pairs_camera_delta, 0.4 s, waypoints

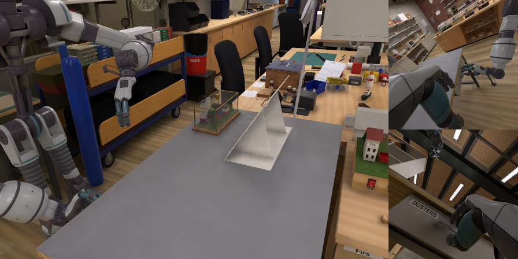R -335 295 1110, 89 25 -37, 5 -88 -47, 30, tips 21 33 153, 30 83 154, 6 83 155. L -295 -51 1276, 3 90 44, -8 -44 90, 80, tips 21 -8 153, 30 -108 155, 6 -108 154. Base. Camera 1506, -3 -90 -44

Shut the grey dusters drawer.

R: position x=-10 y=-2 z=+6 rotation rx=+0.0 ry=+0.4 rz=+0.1 grip=+1 thumb thumb_x=+0 thumb_y=+0 thumb_z=+0 index index_x=+0 index_y=+0 index_z=+0 middle middle_x=+0 middle_y=+0 middle_z=+0 | L: position x=+0 y=-1 z=+0 rotation rx=+0.1 ry=+0.2 rz=+0.0 grip=-1 thumb thumb_x=+0 thumb_y=+0 thumb_z=+0 index index_x=+0 index_y=+1 index_z=+0 middle middle_x=+0 middle_y=+1 middle_z=+0 | base forward=+0 left=+0 turn_left=+0.0
